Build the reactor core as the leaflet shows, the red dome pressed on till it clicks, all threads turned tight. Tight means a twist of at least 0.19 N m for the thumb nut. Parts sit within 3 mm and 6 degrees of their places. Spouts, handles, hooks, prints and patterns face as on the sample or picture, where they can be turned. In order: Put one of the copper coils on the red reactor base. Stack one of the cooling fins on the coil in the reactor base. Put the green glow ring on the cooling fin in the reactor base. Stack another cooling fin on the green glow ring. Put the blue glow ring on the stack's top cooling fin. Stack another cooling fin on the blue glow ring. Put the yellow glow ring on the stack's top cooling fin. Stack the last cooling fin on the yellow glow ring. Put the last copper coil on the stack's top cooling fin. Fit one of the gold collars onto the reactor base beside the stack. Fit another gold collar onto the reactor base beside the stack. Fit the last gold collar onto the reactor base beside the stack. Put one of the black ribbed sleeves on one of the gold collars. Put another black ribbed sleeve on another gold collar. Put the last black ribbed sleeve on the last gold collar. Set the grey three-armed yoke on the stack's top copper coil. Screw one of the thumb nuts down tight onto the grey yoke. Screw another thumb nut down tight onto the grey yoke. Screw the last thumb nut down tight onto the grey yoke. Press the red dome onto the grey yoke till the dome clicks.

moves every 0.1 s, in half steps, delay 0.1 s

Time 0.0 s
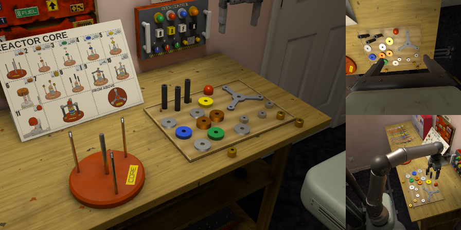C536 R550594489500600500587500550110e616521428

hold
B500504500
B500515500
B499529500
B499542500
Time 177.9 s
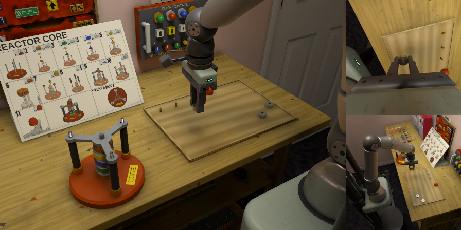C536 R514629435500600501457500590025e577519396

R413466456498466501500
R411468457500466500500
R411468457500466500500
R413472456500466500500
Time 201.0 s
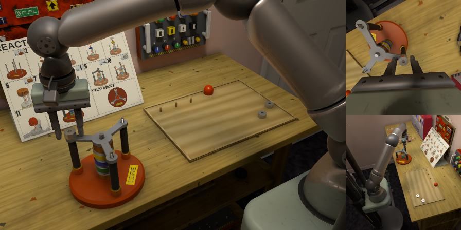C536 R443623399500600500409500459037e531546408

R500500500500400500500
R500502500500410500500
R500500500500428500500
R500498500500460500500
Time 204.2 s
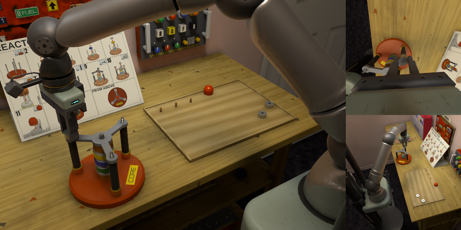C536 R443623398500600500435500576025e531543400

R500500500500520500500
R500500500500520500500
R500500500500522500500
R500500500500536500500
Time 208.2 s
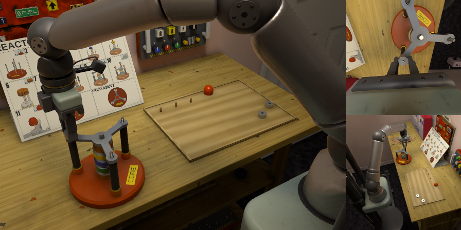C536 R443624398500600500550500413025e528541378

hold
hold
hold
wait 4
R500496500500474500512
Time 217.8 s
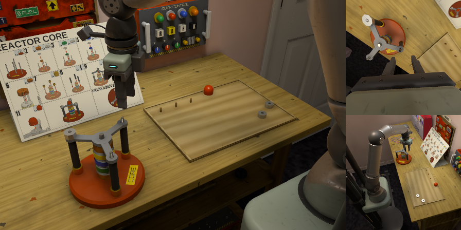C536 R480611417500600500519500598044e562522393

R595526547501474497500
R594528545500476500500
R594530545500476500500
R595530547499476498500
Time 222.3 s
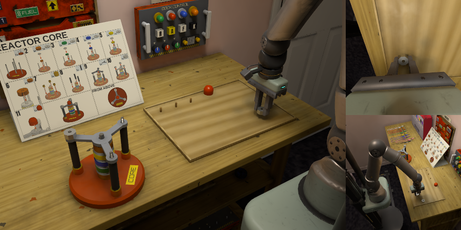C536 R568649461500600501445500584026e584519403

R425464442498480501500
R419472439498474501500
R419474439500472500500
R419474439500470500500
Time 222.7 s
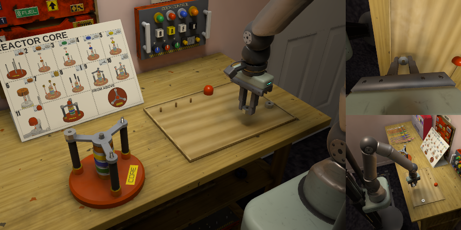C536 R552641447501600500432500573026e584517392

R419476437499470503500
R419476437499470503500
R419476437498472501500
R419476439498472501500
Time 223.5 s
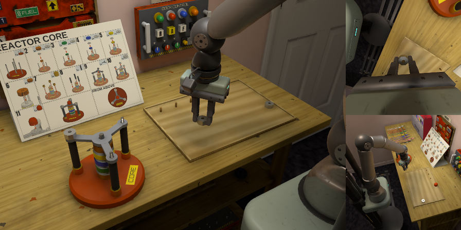C536 R516630419501600501407500536026e580516387

R419476437501470502500
R419476437501470502500
R421476439500472500500
R419476439498472501500
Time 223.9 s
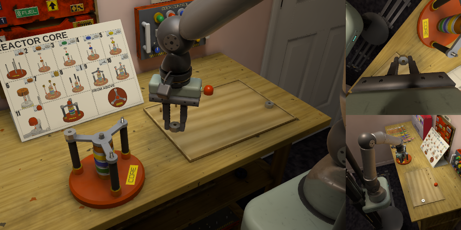C536 R499624405500600501401500513026e572518388

R419476437498472501500
R419476439500474500500
R421476439500478500500e446518502
R428484445500486500500
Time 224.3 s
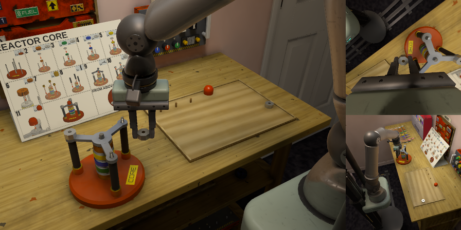C536 R481619391501600501400501493026e561522390

R437492452501492502500
R457504468
R479512482
hold
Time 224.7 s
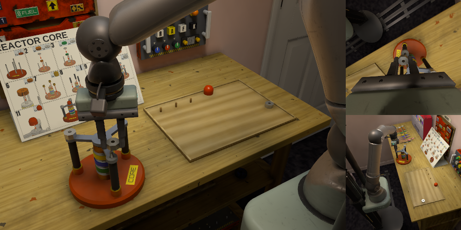C536 R469618381500600501401500487026e552526390

R497502499
R500500500
hold
hold
hold
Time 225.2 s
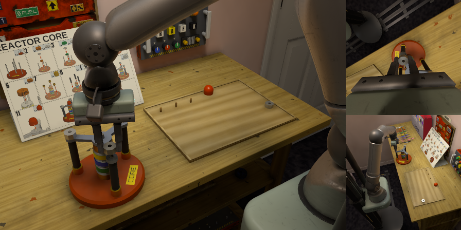C536 R469619381500600501401500487026e552526390

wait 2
R500502500
R502506499
R502508499
R500510500
R501512502
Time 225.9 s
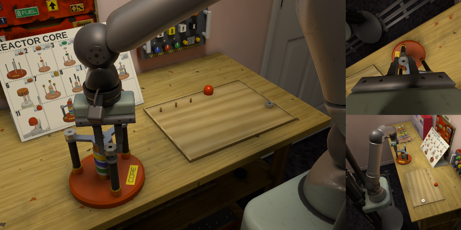C536 R469620381500600501401500487026e552526390

R501512502
R500510500
R500510500
hold
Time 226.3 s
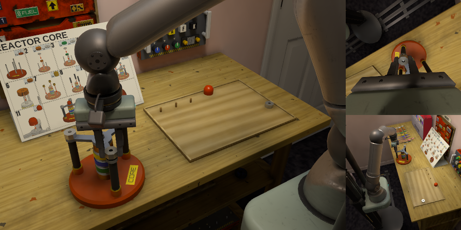C536 R469622381500600501401500487026e551526390

R500500500
hold
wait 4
R500500500500526500500
R500500500500556500500
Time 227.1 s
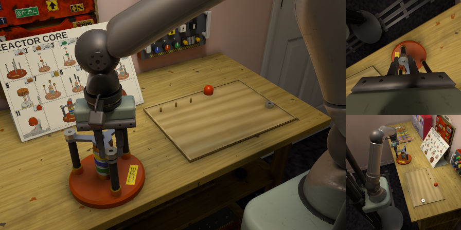C536 R469622381500600501400500496026e551526390

R500500500500578500500
R500500500500594500500
R500500500500602500500
R500500500500602500500
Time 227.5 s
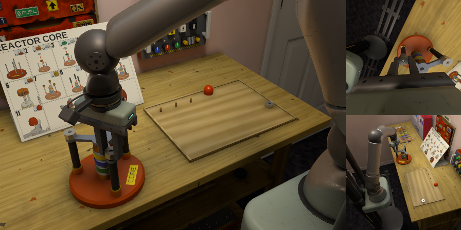C536 R469622381500600501420500560026e551526387

R500500500500602500500
R500500500500602500500
R500500500500602500500
R500500500500602500500
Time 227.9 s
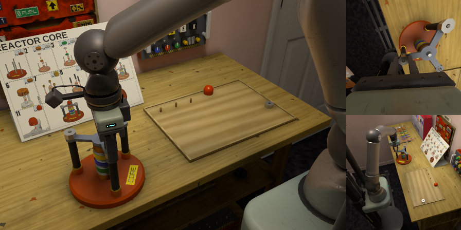C536 R469622381501600500485500599026e551525383

R499500498500602500500
R499500498500604500500
R499500498500604500500
R499500498500602500500
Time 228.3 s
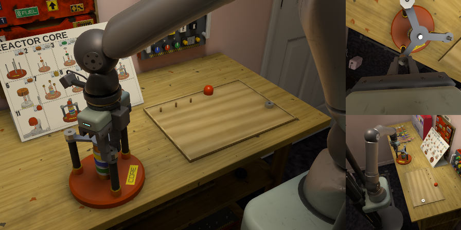C536 R469623381501600500560500580026e551525380

R497500499501602502500
R497500499501602502500
R497500499500604500500
R498500501500602500500
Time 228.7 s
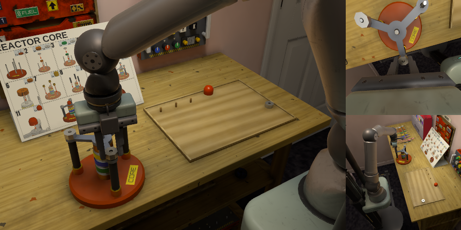C536 R469623381500600499599500513026e550525376

R498500501501602502500
R498500501500602500500e498500475
R498500501500604500500
R498500501500602500500
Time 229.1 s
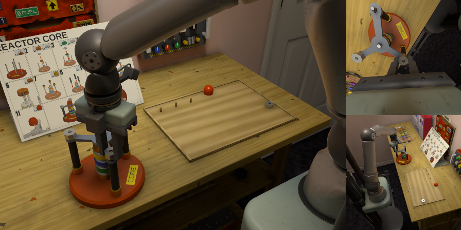C536 R469623381500600499579500439026e550525372

R498500501500590500500
R498500501500572500500
R498500501500542500500
hold
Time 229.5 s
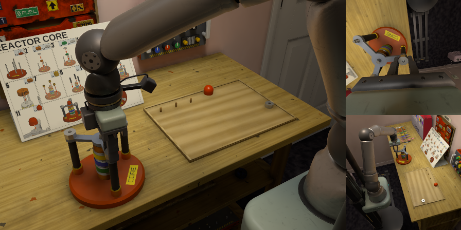C536 R469623381500600500537500407026e550526369

hold
R498500501500474500512
R498500501500446500500
R498500501500420500500
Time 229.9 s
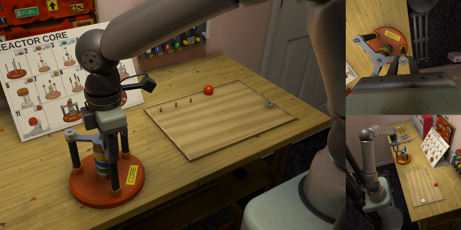C536 R469623381500600500554500416037e550525370

R500502500500404500500
R500502500500398500500
R500500500500398500500
R502498499500398500500
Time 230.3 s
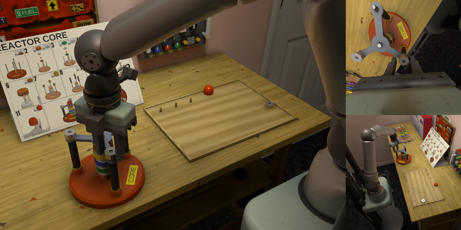C536 R469623381500600499597500476038e550525374

R502500499500398500500
R500500500500398500500
R501500502500400500500
R500500500500398500500
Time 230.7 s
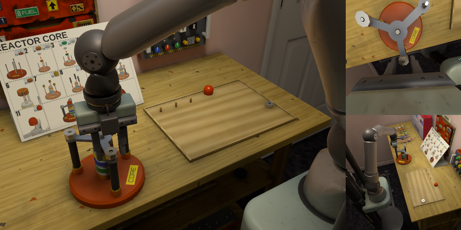C536 R469623381500600500586500552038e551525378

R500500500500398500500
R500500500500398500500
R500500500500398500500
R500500500500398500500
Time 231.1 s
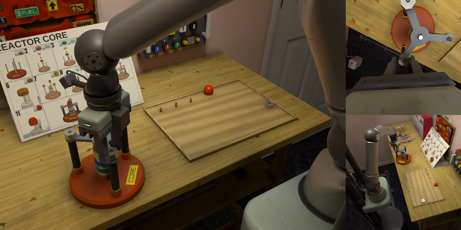C536 R469623381500600500524500597038e551525382

R500500500500398500500
R500500500500398500500e500502511
R500500500500398500500
R500500500500398500500
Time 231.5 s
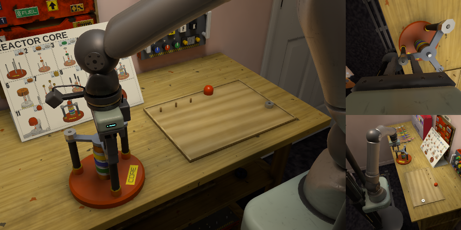C536 R469623381500600500448500586038e551525385

R501502502500398500500
R500502500500398500500
R500500500500398500500
R500500500500398500500
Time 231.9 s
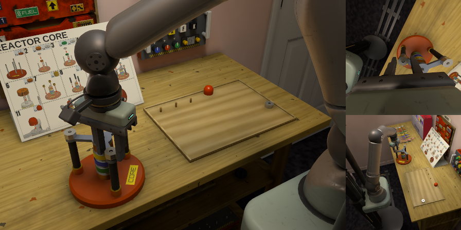C536 R469623381500600500403500524038e551526389

R499500498500398500500
R500500500500398500500
R500500500500398500500
R500500500500398500500
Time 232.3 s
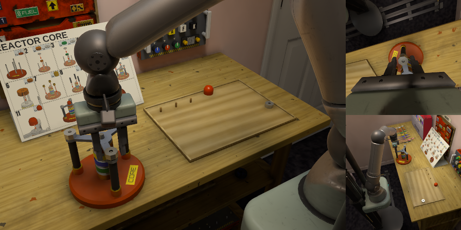C536 R469623381500600500414500448038e550527394

R500500500501400502500
R500500500500412500500e503504514
R500500500500428500500
R500500500500458500500
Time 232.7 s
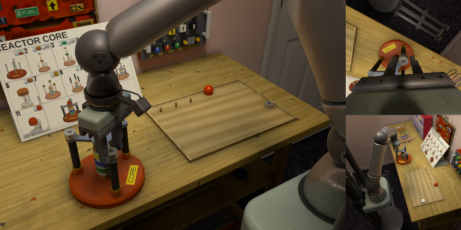C536 R469623381500600500466500406038e551528398

R500500500
hold
R500500500500500500500
hold
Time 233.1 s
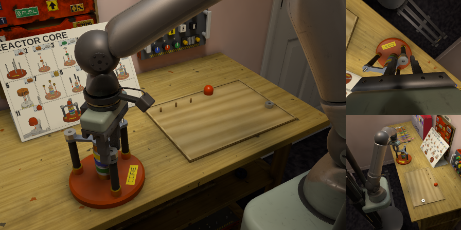C536 R469623381500600500471500404038e550528398

R500500500500504500463
R500500500500526500500
R500500500500554500500
R500500500500578500500
